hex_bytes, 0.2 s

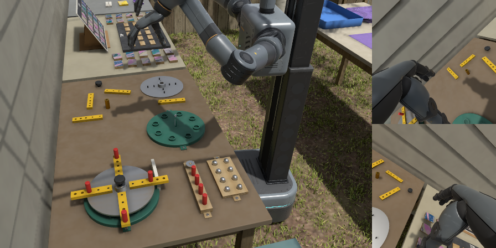R -180 532 1679, 0 100 0, -100 0 -10, 96, tips 17 -13 122, 29 106 123, 6 107 125, -18 107 121. L -145 510 1230, 0 100 0, 100 0 10, 96, tips 17 13 122, 29 -106 123, 6 -107 125, -18 -107 121. Base. Camera 871, 0 58 81, 100 0 0

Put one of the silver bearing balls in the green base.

80080080080080080000080080080080080080080080080080080080080080080080080080000080080080080080080080080080080080080080080098A
